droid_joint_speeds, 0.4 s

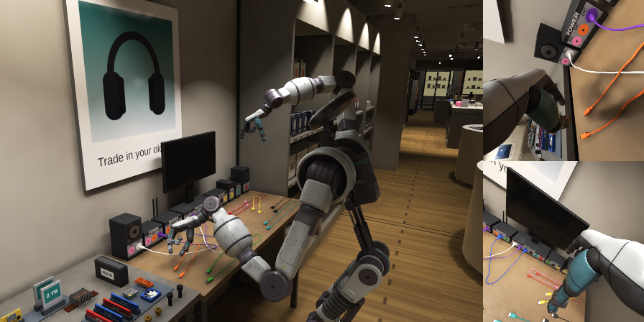R joints 7 142 40 123 -75 56 -113, 584 -141 508, 0 0 -100, 100 0 0, 85, tips 21 -14 152, 22 129 153, 8 55 93. L joints 30 27 2 121 -19 -97 3, 608 510 89, -13 61 -78, -93 -34 -11, 15, tips 21 -33 153, 23 -83 154, 9 -54 93. Torso joints 487. Base. Camera -321 1540 835, 49 -84 -24, -86 -50 1

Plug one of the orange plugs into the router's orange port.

[0.00, 0.00, 0.00, 0.00, 0.00, 0.00, 0.00, 0.28, 0.000, 0.000, 0.000, 0.000, 0.000, 0.000, 0.000, 0.000, 0.000, -0.02, 0.00, -0.10, -0.05, -0.15, 0.03, 0.03, 0.90, 0.000, -0.007, 0.000, 0.000, 0.005, 0.000, 0.000, 0.000, 0.000, 0.000, 0.000, 0.000, 0.000]
